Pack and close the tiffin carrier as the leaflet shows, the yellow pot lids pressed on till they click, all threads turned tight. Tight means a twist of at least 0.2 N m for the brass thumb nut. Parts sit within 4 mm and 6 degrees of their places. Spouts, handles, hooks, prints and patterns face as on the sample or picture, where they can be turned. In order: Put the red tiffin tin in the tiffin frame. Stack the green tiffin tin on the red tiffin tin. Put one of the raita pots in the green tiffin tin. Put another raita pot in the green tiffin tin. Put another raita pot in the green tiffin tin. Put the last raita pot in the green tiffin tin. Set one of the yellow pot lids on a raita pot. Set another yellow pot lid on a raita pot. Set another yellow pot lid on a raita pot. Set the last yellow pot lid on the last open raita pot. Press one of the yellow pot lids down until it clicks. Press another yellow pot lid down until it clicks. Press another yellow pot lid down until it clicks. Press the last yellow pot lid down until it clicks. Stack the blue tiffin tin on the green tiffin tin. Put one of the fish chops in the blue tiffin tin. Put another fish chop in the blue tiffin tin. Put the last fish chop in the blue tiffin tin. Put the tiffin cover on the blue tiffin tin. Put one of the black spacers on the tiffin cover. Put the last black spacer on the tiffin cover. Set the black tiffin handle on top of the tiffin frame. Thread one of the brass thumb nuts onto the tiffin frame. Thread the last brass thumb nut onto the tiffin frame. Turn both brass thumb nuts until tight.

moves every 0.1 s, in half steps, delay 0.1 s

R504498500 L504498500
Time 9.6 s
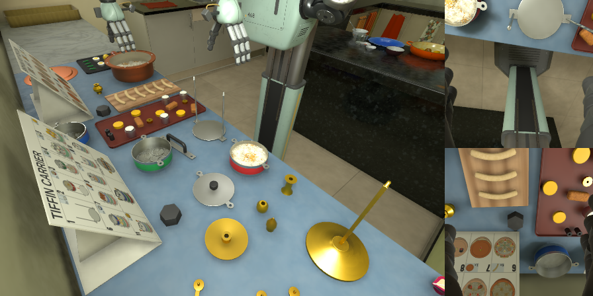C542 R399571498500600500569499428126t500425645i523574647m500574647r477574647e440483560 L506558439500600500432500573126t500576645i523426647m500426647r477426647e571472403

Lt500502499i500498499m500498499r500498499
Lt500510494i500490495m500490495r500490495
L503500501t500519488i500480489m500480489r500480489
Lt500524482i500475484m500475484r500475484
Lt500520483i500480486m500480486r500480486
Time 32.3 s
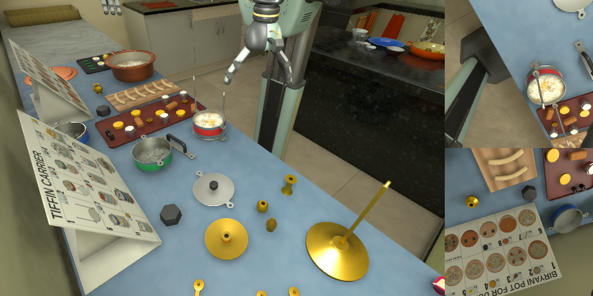C542 R388551519496597474549479415126t500398625i523602629m500602629r477602629e446474589 L527563400500600500401500484126t500585639i523416640m500416640r477416640e599471390

R500504525477512494500e515538553
R502508517475510495500e512544548
R505512509474510493500e508556545
R510516497471508493500e508562541
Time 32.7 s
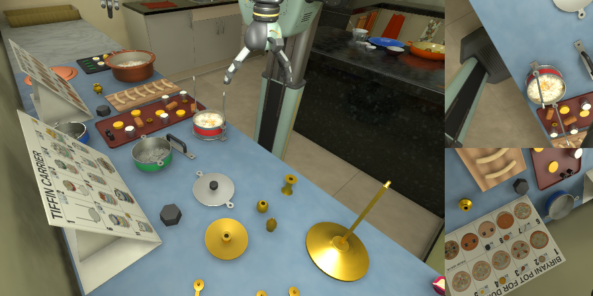C542 R387552524497591458540462416126t500398625i523602629m500602629r477602629e450483601 L527563400500600500401500484126t500586639i523416640m500416640r477416640e599471390

R514518484470506491500e507562535
R518516470470504491500e501568524
R522516456470500491500e496572514
R526516443468498490500e495578507
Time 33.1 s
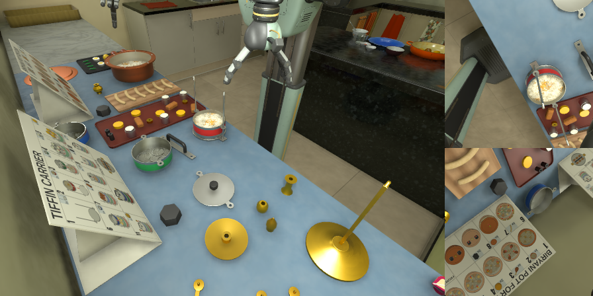C542 R389555520501579439533442425126t500398625i523602629m500602629r477602629e451498610 L527563400500600500401500484126t500586639i523416640m500416640r477416640e599471391

R529516435466494487500e489580497
R534522428466490484500e483584484
R539534425470488482500e476590472
R545542415474484480500e474588455
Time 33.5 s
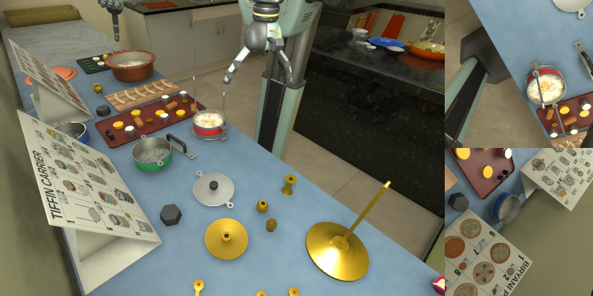C542 R395560506511561421528422444126t500398625i523602629m500602629r477602629e449515609 L527563400500600500401500484126t500585639i523416640m500416640r477416640e599471391

R552546407476480481500e469580442
R562540395478474484500e465572426
R571532386482472487500e463562413
R580520378483470489500e464548406
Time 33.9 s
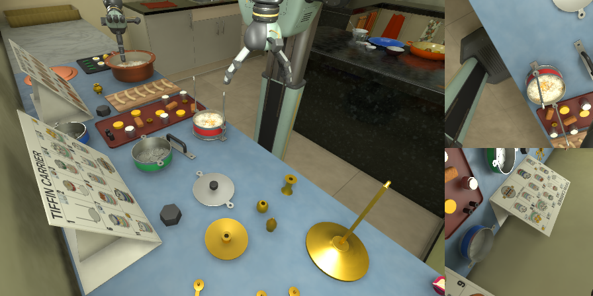C542 R406569485531543415523410463126t500398625i523602629m500602629r477602629e443533597 L527563400500600500401500484126t500586639i523416640m500416640r477416640e599471390

R587512379485468492500e467534400
R594504382489466497500e467522391
R597498388492466502500e469508387
R599494393494464506500e475492384
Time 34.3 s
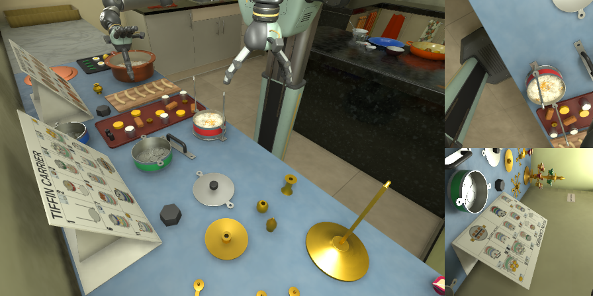C542 R425572458554531422525405480126t500398625i523602629m500602629r477602629e435541576 L527563400500600500401500484126t500585639i523416640m500416640r477416640e599471391

R600490402496464509500e478478382
R596492413499466512500e485468386
R592492422501466515500e490456383
R582492432502468521500e501448391
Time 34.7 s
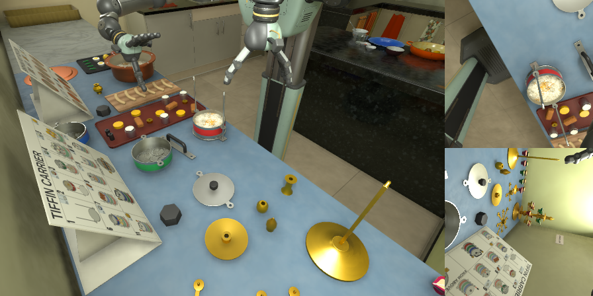C542 R449571434573534441536407492126t500398625i523602629m500602629r477602629e430534545 L527563400500600500401500484126t500585639i523416640m500416640r477416640e599471391

R574494443503470523500e505442395
R565496452505472527500e511434401
R552494461506474528500e519430408
R542494469506476528500e526428416
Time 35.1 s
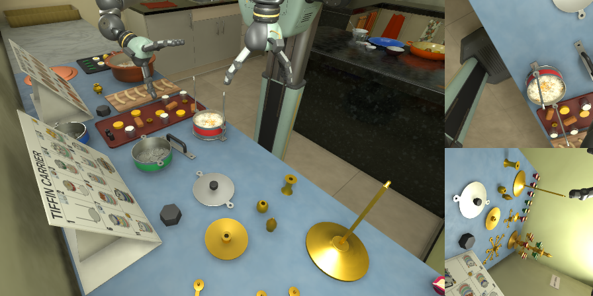C542 R463570423577547457551414498126t500398625i523602629m500602629r477602629e431525529 L527563400500600500401500484126t500586639i523416640m500416640r477416640e599471391

R532494474507478530500e530428421
R518494479506480533500e534428428
R506494481507484535500e538428435
R492492484506488537500
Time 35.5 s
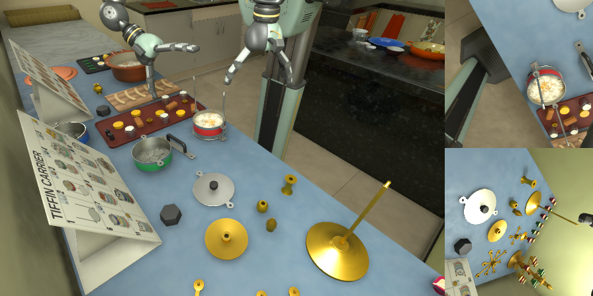C542 R469570417570566473569428505126t500398625i523602629m500602629r477602629e437509513 L527563400500600500401500484126t500586639i523416640m500416640r477416640e599471391

R478490484507494539500
R467488486507498539500
R458486486505502540500
R451480485505504540500e545446465
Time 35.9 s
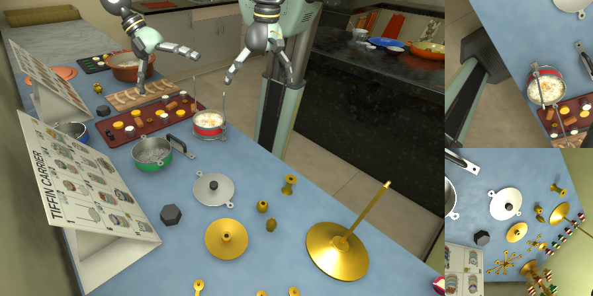C542 R465569413550584481586450506126t500398625i523602629m500602629r477602629e445495503 L528563400500600500401500484126t500585639i523416640m500416640r477416640e599471391

R449476489505506538500e543450470
R450472491504506537500e541460474
R453472493502506533500e537468476
R459470495502506529500
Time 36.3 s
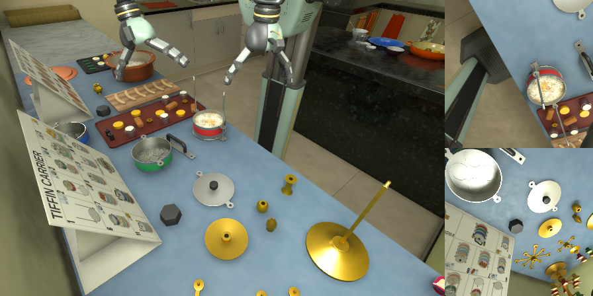C542 R453565410523596483597477501126t500398625i523602629m500602629r477602629e453484497 L528563400500600500401500484126t500585639i523416640m500416640r477416640e599471391

R465472498501506524500
R471476497500504521500
R479482500499502514500
R488486502498502510500
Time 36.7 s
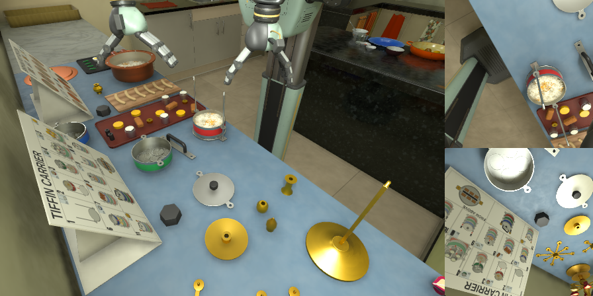C542 R444559408504598483600495497126t500398625i523602629m500602629r477602629e459479495 L528563400500600500401500484126t500586639i523416640m500416640r477416640e599471391

R493492504
hold
hold
hold
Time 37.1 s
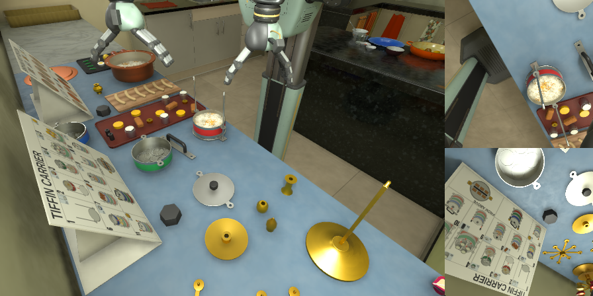C542 R442557407500598482600500496126t500398625i523602629m500602629r477602629e460478495 L528563400500600500401500484126t500586639i523416640m500416640r477416640e599471391

hold
hold
R502498508
R503498510
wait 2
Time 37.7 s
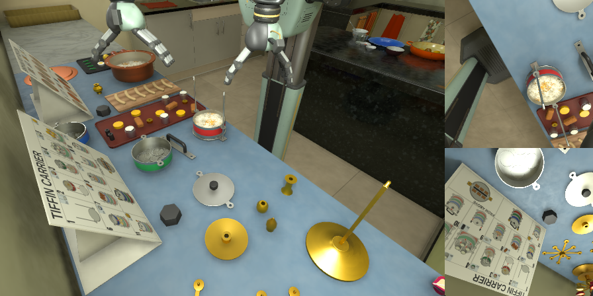C542 R443557408500598482600500496126t500398625i523602629m500602629r477602629e459477495 L528563400500600500401500484126t500586639i523416640m500416640r477416640e599471391

R500500504i500499500m500499500r500499500
R502514504t500504504i500495503m500495503r500495503
R502532504t500507507i500492505m500492505r500492505
R500560504t500510509i500491506m500491506r500491506
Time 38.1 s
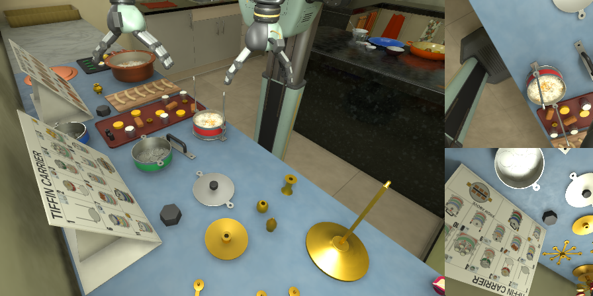C542 R443560408500598482600500496126t500399626i523598632m500598632r477598632e459478495 L528563400500600500401500484126t500586639i523416640m500416640r477416640e599471391

R498586505t500512510i500489507m500489507r500489507
R500602504501500502500t500507505i500497502m500497502r500497502
R500606504t500513508i500494503m500494503r500494503
R502606504t500502501i500498501m500498501r500498501e493562483
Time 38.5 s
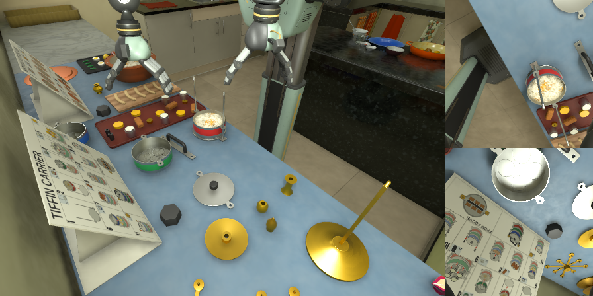C542 R442579408499599483600500496126t500409635i523589637m500589637r477589637e455488494 L527563400500600500401500484126t500586639i523416640m500416640r477416640e599471391

R502606504t500504503i500495504m500495504r500495504e496564484
R502604504t500503502i500498501m500498501r500498501e501566481
R500600504t500521509i500489505m500489505r500489505
R500586504t500500501i500498501m500498501r500498501
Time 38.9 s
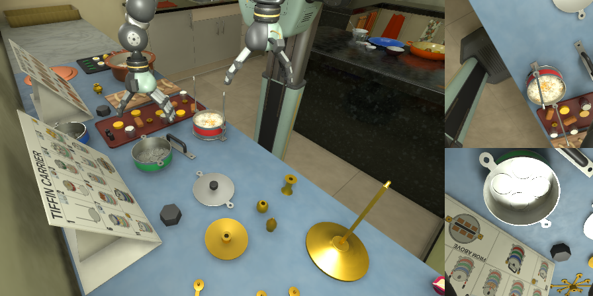C542 R443603408499599483600500496126t500414638i523585640m500585640r477585640e454501490 L528563400500600500401500484126t500586639i523416640m500416640r477416640e599471391

R500566504t500504503i500497502m500497502r500497502
R500544504t500516505i500491504m500491504r500491504
R500526504t500496497i500502499m500502499r500502499
Rt500493496
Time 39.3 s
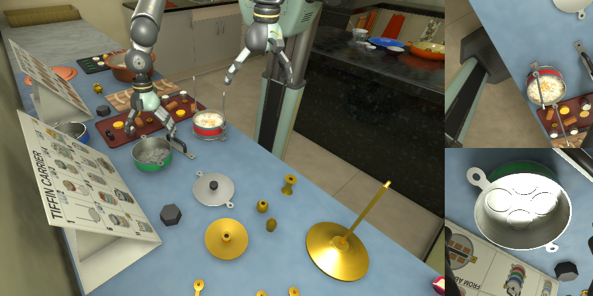C542 R442617408499599483600500496126t500426644i523578643m500578643r477578643e455512488 L528563400500600500401500484126t500585639i523416640m500416640r477416640e599471390

R502500504i500507497m500507497r500507497
hold
hold
R503504496
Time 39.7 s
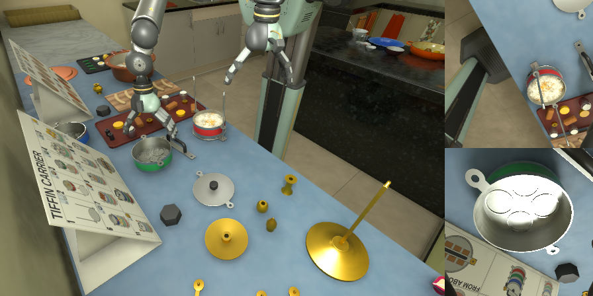C542 R442617408499599483600500496126t500415639i523584641m500584641r477584641e455513488 L528563400500600500401500484126t500586639i523416640m500416640r477416640e599471390

R503510485
R505522475e539546468
R505532470498502501500e548564463
R505538479e547560468
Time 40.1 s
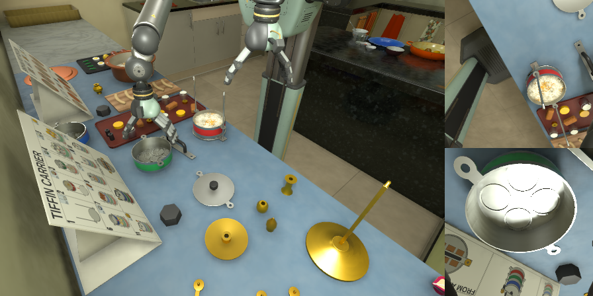C542 R443621403499599483600500496126t500414639i523584641m500584641r477584641e460517484 L528563400500600500401500484126t500585639i523416640m500416640r477416640e599471390

R502534492e537544480
R501526502e524532485
R500514504e519522492
R501506506e511514494
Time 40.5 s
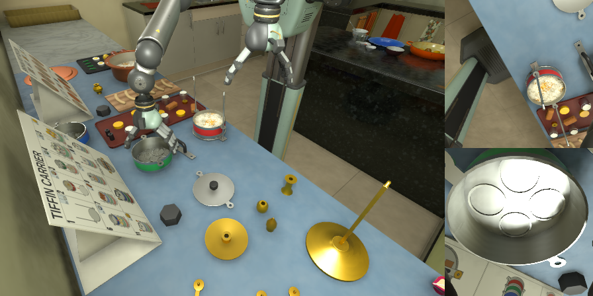C542 R443629400499598483600500495126t500414639i523584641m500584641r477584641e467527480 L528563400500600500401500484126t500585639i523416640m500416640r477416640e599471391

Re507508496
hold
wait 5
R501496506
hold
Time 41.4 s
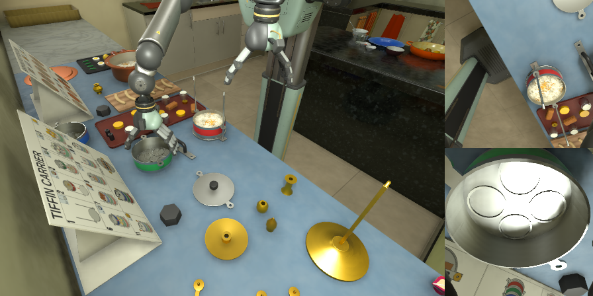C542 R444629400499598483600500495126t500414639i523584641m500584641r477584641e467527480 L528563400500600500401500484126t500586639i523416640m500416640r477416640e599471391

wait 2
Rt500503502i500497502m500497502r500497502
Rt500506504i500494504m500494504r500494504
Rt500509506i500491506m500491506r500491506
Rt500511505i500489505m500489505r500489505
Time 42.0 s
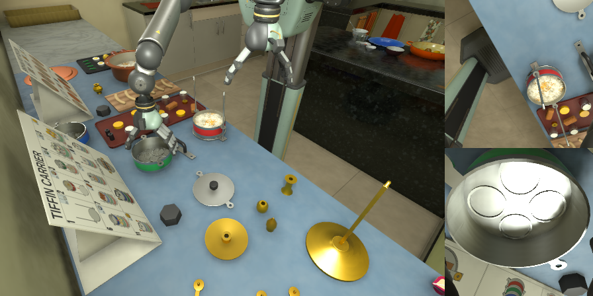C542 R443629401499598483600500495126t500418641i523579644m500579644r477579644e467527480 L528563400500600500401500484126t500586639i523416640m500416640r477416640e599471391

Rt500512504i500489503m500489503r500489503
Rt500502501i500498501m500498501r500498501
Rt500504502i500500501m500497501r500500501
Rt500510504i500498501m500494502r500498501
R500494504t500512505i500495502m500493503r500495502
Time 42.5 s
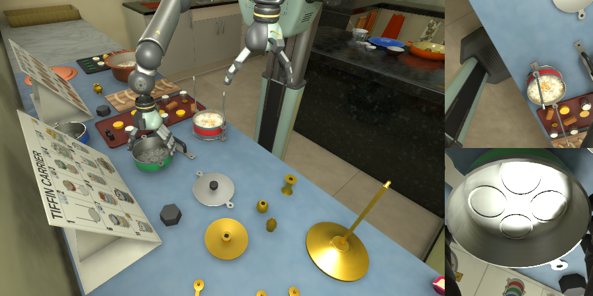C542 R443629401499598483600500495126t500423644i523573647m500575646r477573646e467527480 L528563400500600500401500484126t500586639i523416640m500416640r477416640e599471391

R500486504t500514505i500492502m500490504r500492502
R501470506t500514505i500492502m500488504r500492502
R503448510m500487504
R509428518500498500500
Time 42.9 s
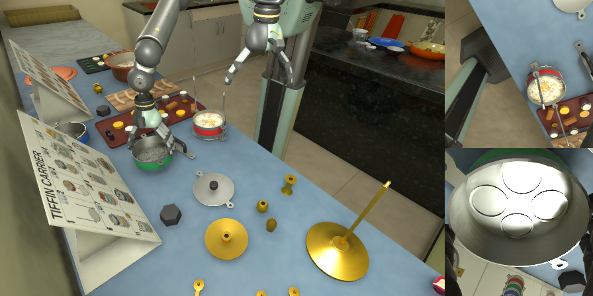C542 R444626400499598483600500495126t500425645i523571647m500574646r477571647e465525481 L528563399500600500401500484126t500586639i523416640m500416640r477416640e599471391

R521410527499496498500m500489503r500494502
R533404537499496498500
R541406546502494499500e460422544
R549414553502494499500e470428541
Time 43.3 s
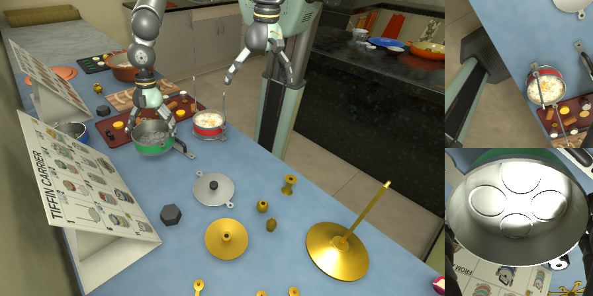C542 R448608405499598482600500498126t500424645i523570647m500573646r477570647e455510489 L528563400500600500401500484126t500585639i523416640m500416640r477416640e599471391

R553418558502494499500
R555424561502494499500
R556430563501494497500
R560434566501492497500
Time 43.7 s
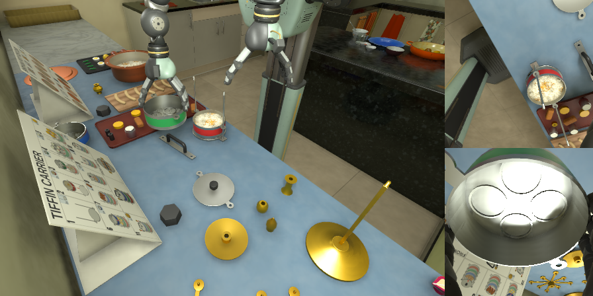C542 R459591417499598482600501502126t500424645i523570647m500573646r477570647e447495500 L528563400500600500401500484126t500586639i523416640m500416640r477416640e599471391

R562438569
R564444570502494499500e489460540
R568450573502492499500e494462535
R569456574502494499500e495470532
